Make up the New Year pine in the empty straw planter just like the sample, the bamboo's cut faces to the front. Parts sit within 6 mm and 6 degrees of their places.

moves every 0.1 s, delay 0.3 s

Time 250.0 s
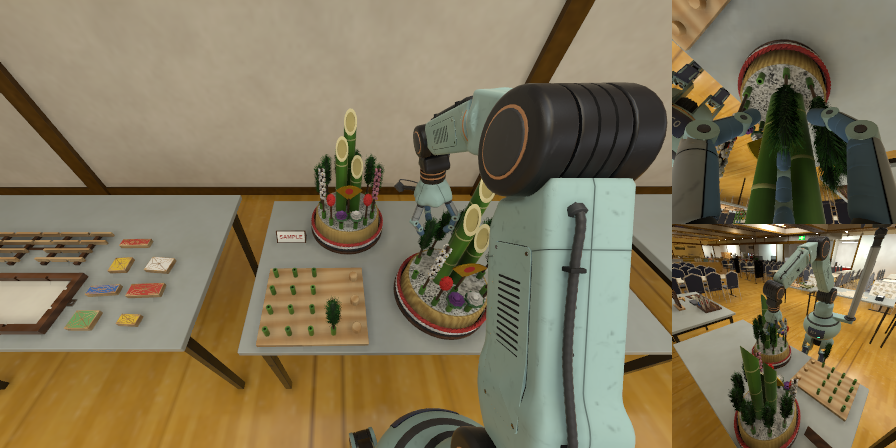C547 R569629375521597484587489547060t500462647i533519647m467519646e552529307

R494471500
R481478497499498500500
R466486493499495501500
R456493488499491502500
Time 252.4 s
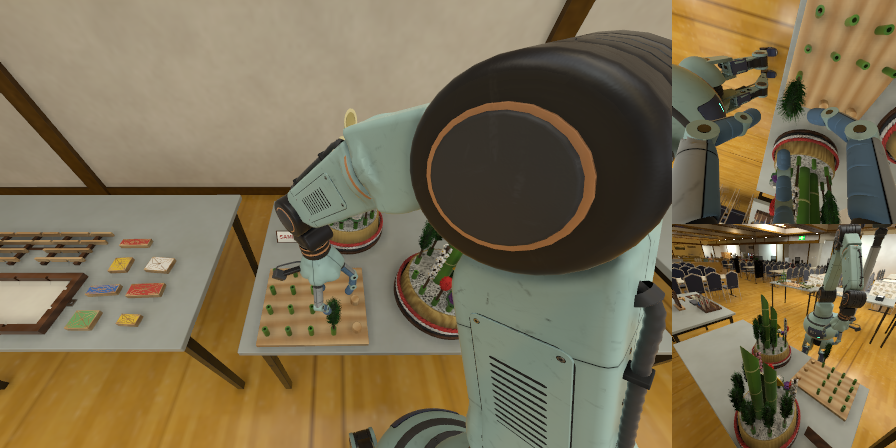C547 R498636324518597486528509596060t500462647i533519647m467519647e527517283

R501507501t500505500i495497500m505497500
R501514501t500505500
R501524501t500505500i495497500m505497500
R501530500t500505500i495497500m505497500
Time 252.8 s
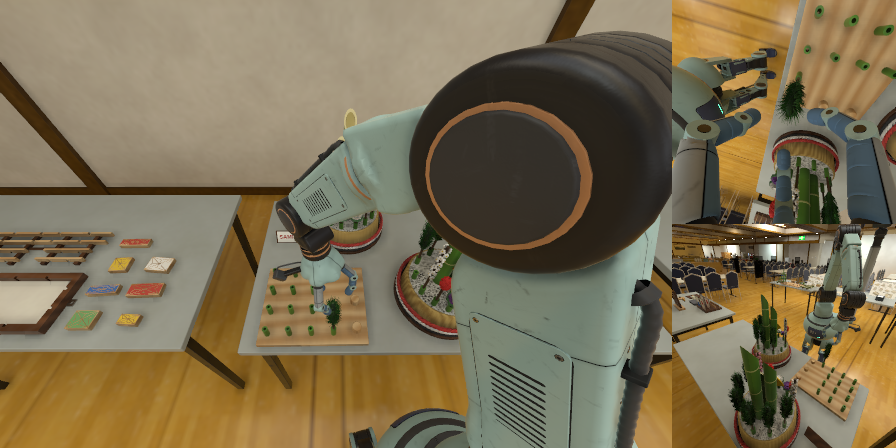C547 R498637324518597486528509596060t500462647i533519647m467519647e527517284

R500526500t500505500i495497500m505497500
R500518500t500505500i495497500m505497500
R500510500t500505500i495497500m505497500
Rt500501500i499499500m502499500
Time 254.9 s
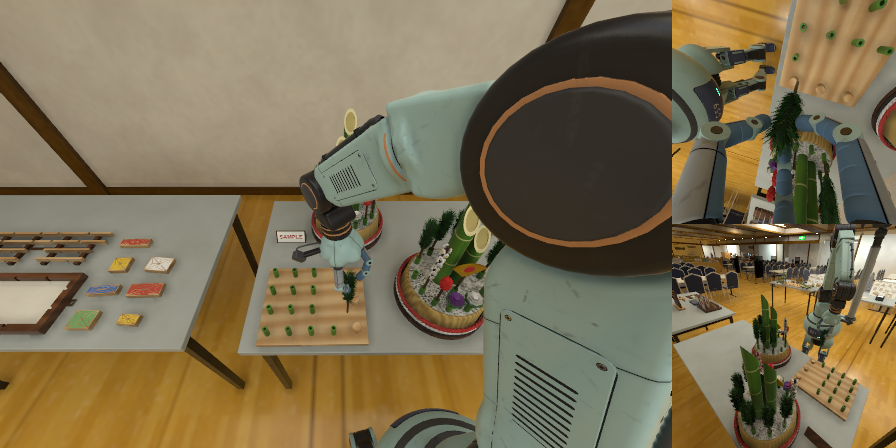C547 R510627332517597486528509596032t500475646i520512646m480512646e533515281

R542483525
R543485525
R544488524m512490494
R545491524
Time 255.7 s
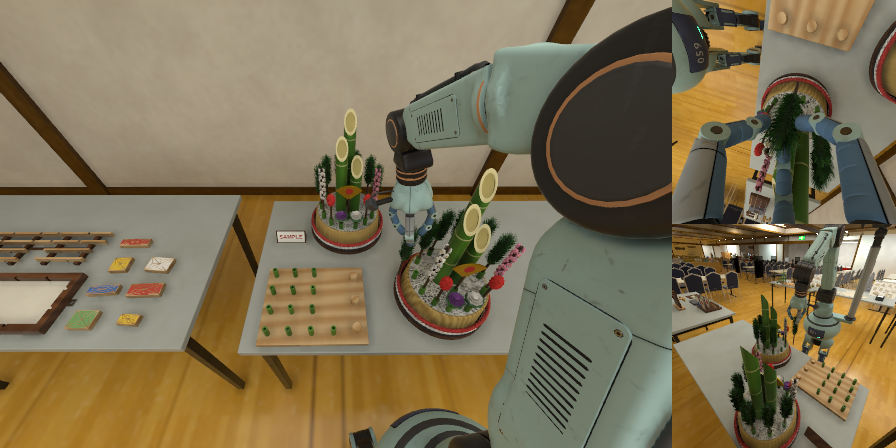C547 R548613353517597486528509596032t500474646i520512645m479511645e545514284

R515517508i488491494
R506517503
R501510500
hold
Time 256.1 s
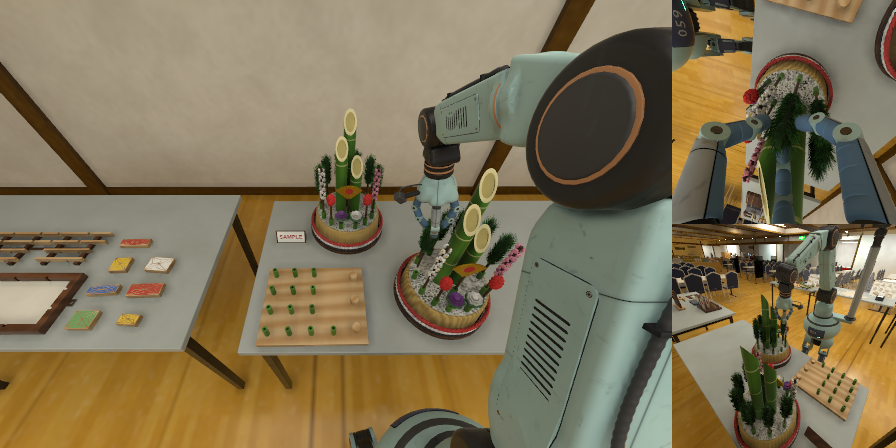C547 R563617361517597485528509596032t500475646i520512645m479511645e550517291

hold
hold
R499501499
R497503498
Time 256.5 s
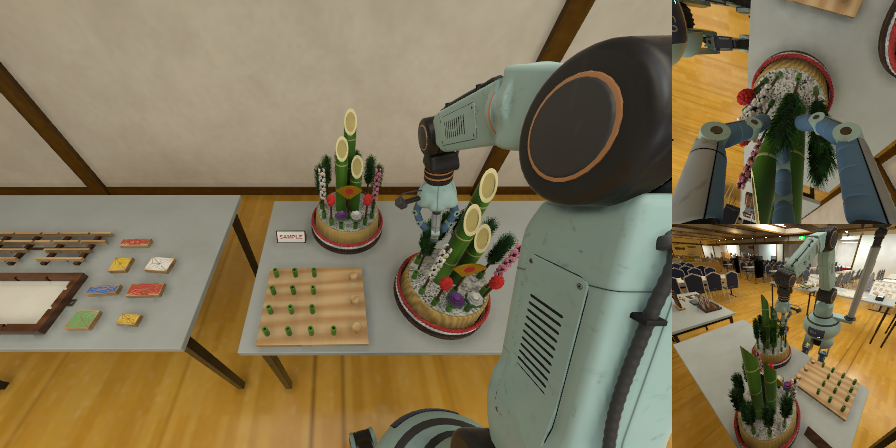C547 R564620361518597486528509596032t500474646i520511646m479511645e550519293

R497504498
R498504499
R500505500
R500506500
R500506500
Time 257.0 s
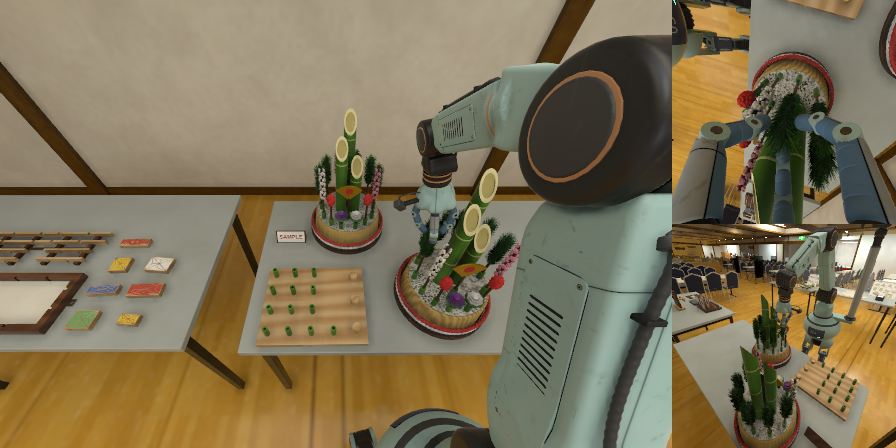C547 R563621360518597486528509596032t500475646i520511646m479511645e550519293

R500505501
R501505501499500501500
R502505501t500512495i488491494m512492495
R502506502
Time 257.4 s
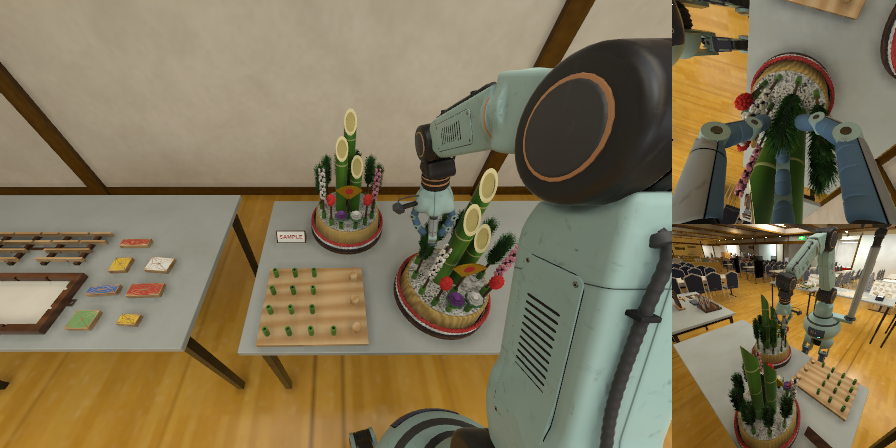C547 R563624360518597486528509596032t500475646i520511646m479510645e550519294

R501506502499499500500
R501505501
R501505501499500501500
R501505501t500510496i490493495m511494496
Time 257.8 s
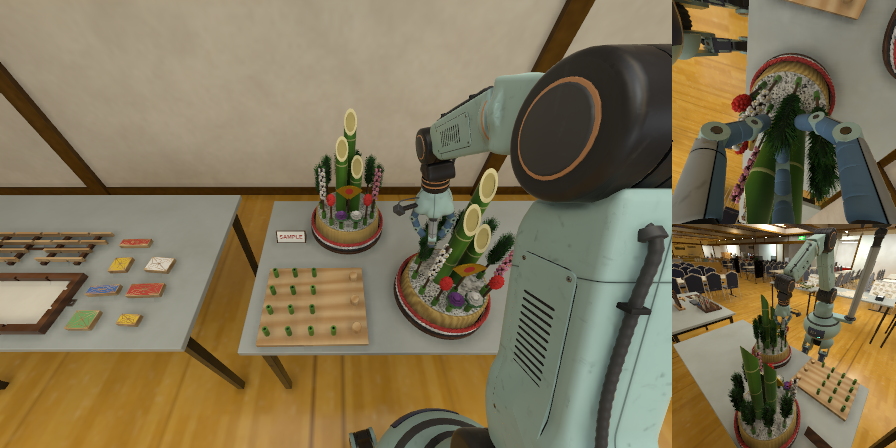C547 R563626361517597485528510596032t500475646i521511646m479510646e551520296

R501506500t500508497i492494497m508496497
R500506500
R500505500
R500504500
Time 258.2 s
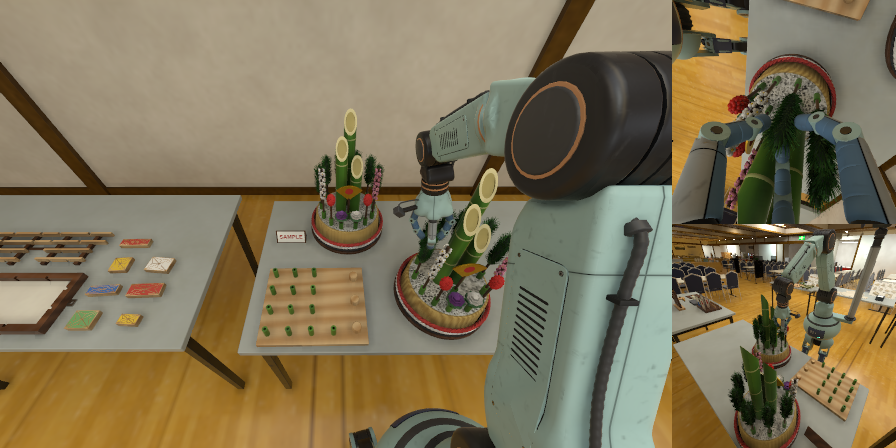C547 R564628361516597484527512596032t500475646i521511646m479510646e551522298

hold
hold
Rt500507497i492495496m508496497
Rt500503499i497498499m503498499
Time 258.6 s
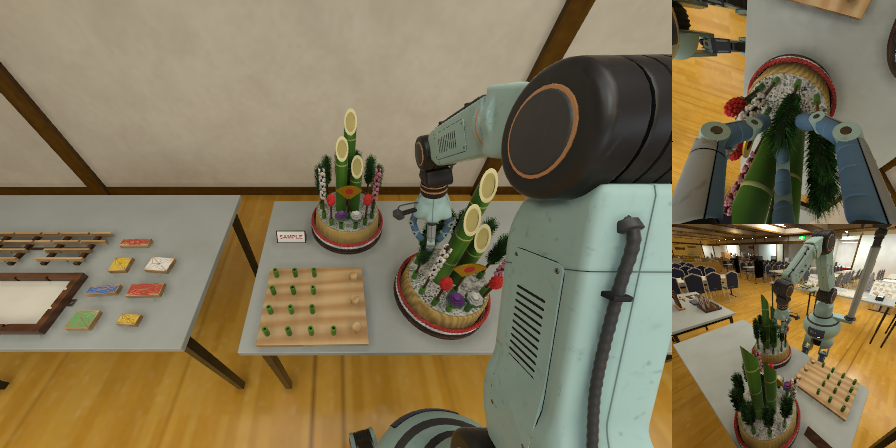C547 R564631361516597484527511596033t500475646i521511646m478511646e551522299

Rt500499500i501500500m499500500
Rt500497500i503501500m497501500
Rt500496500i504502500m496502500
R500500500t500490500i510507500m491506500
Rt500492500i508506500
Rt500495500m495505500
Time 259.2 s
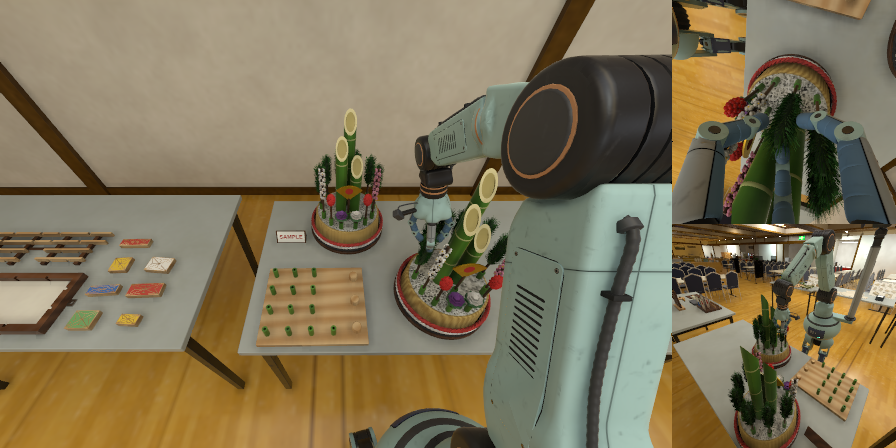C547 R564631361516597484527512596038t500472646i523512646m476512646e551522299

R500499500
R500492500
R500483500
R500473500
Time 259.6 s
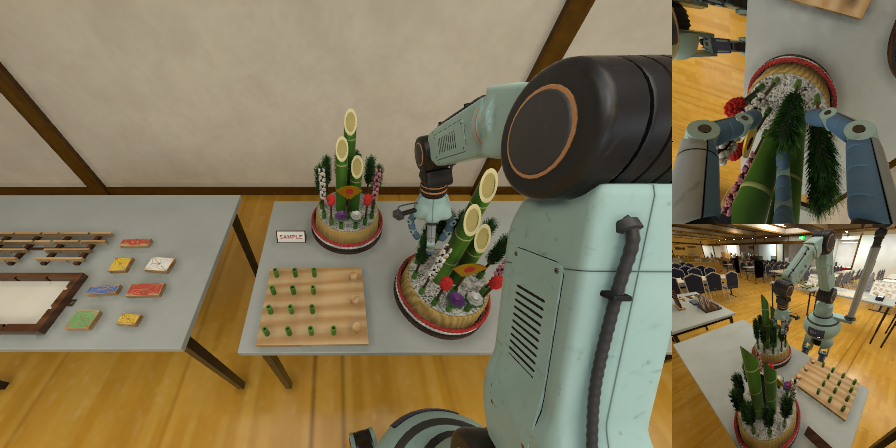C547 R564631361516597484527512596057t500463646i532518646m468518646e551522299

R499465500
R496458500
R490453501
R478458502
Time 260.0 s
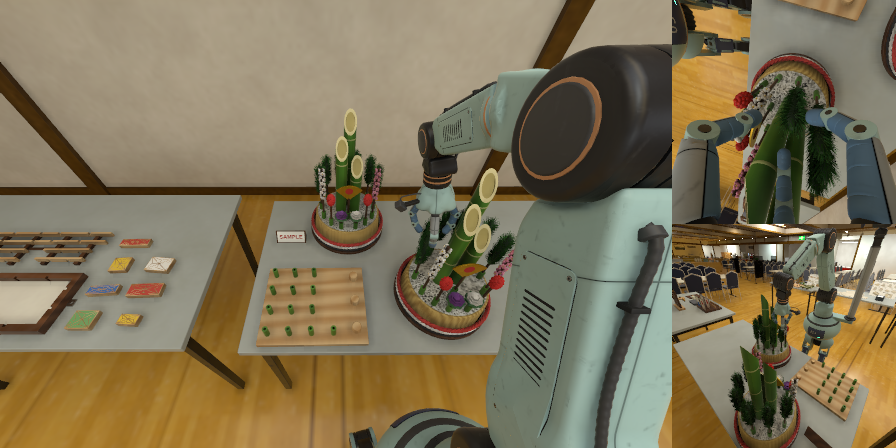C547 R564622361516597484527511596057t500463646i532518646m468518646e551520296

R465467503
R456478504
R452487505
R460494504
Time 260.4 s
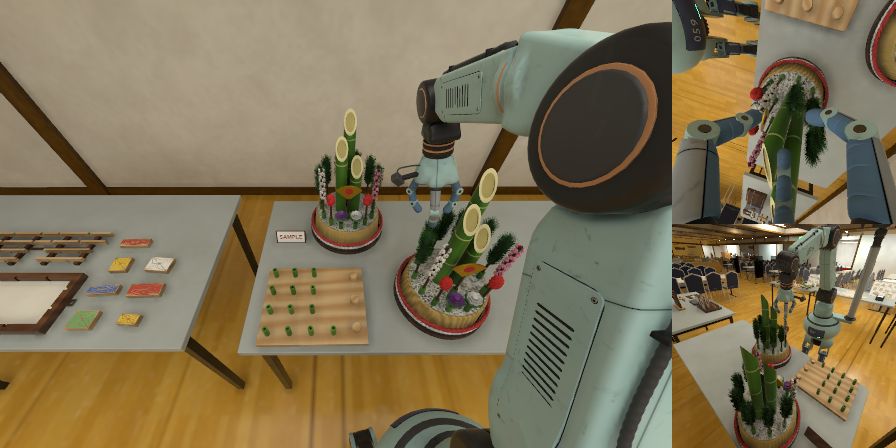C547 R554601362516597484527511596057t500463646i532518646m468518646e548516289

R473499503
R486500501
R495500500
hold
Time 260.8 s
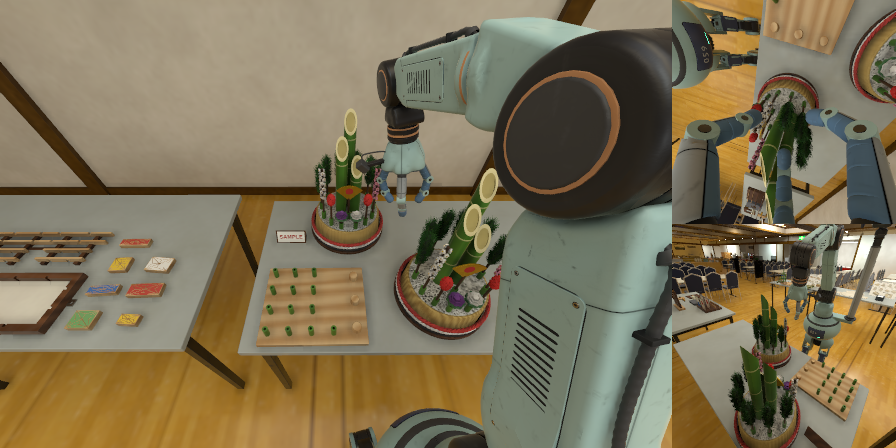C547 R539598364516597484527512596057t500463646i532518646m468518646e544517290

hold
hold
hold
hold
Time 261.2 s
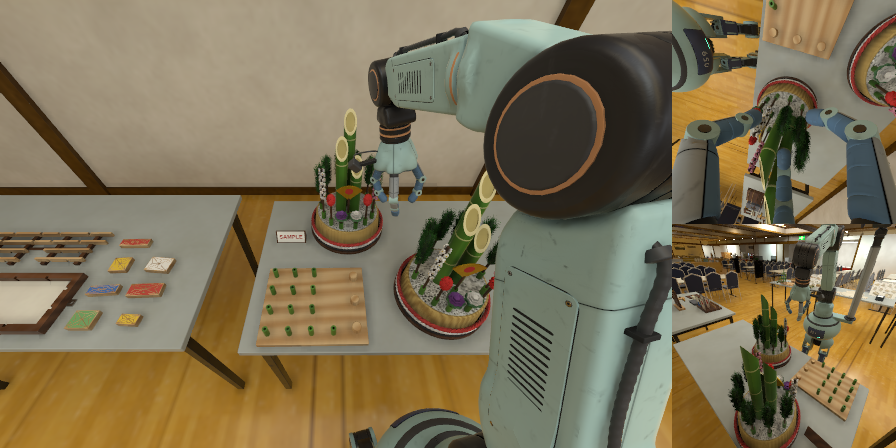C547 R536598364516597484527512596057t500463646i532518646m468518646e542518291

hold
hold
hold
hold
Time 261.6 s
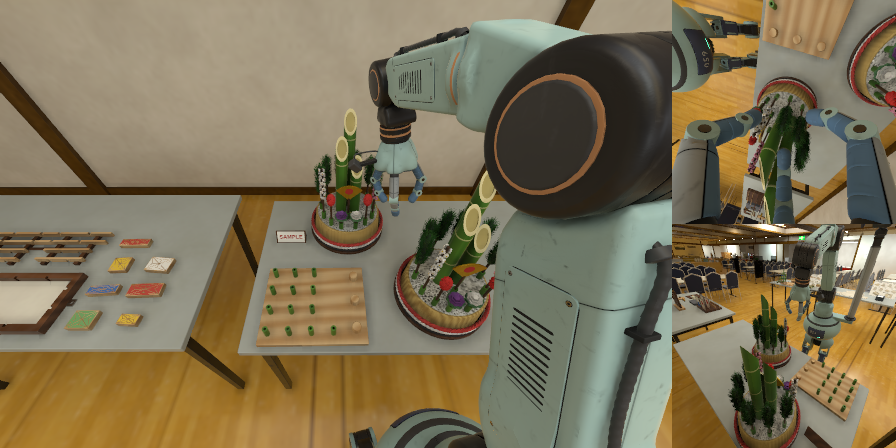C547 R536598364516597484527512596057t500463646i532518646m468518646e542518291

hold
hold
hold
hold
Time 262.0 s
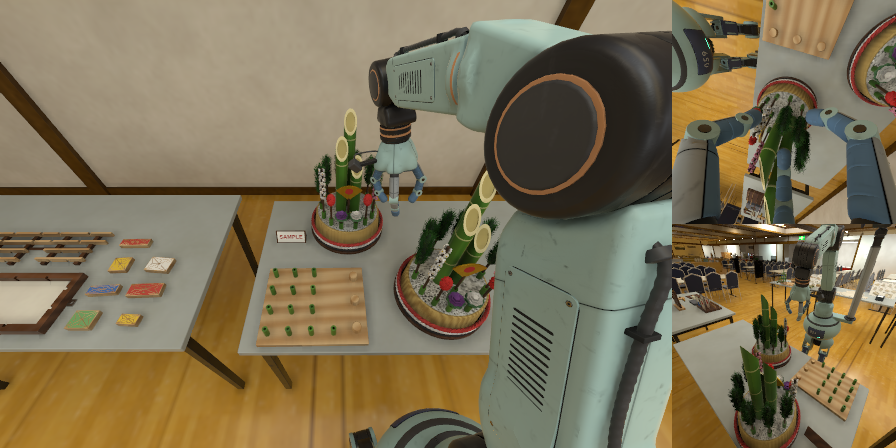C547 R536598364516597484527512596057t500463646i532518646m468518646e542518291

done
